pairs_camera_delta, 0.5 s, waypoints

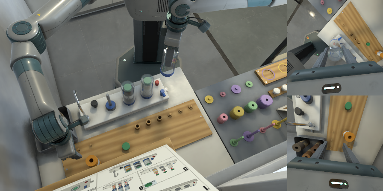R -260 199 828, -1 43 90, 37 84 -39, 66. L 100 -149 824, -1 43 90, -25 87 -42, 58. Base. Camera 964, 1 -43 -90

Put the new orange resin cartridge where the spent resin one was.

R: position x=+59 y=+39 z=-17 rotation rx=-0.5 ry=-0.1 rz=+0.0 | L: position x=+1 y=+0 z=-1 rotation rx=+0.0 ry=-0.1 rz=+0.0 grip=-12 | base forward=+0 left=+0 turn_left=+0.0
